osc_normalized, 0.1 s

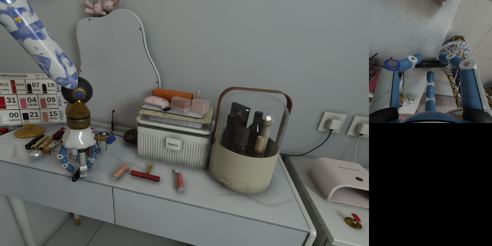R 475 -25 25, -7 4 -100, -92 -38 5, 41, tips 0 -28 147, 24 14 147, -25 15 147. Base. Camera 370 -594 419, 63 67 -39, 75 -65 9

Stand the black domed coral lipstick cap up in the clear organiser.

[-0.005, -0.004, 0.049, 0.046, -0.038, 0.028, 0.41, 0.000, 0.000, 0.000, 0.000, 0.000, 0.000, 0.000, 0.000, 0.000, 0.000, 0.000, 0.000]
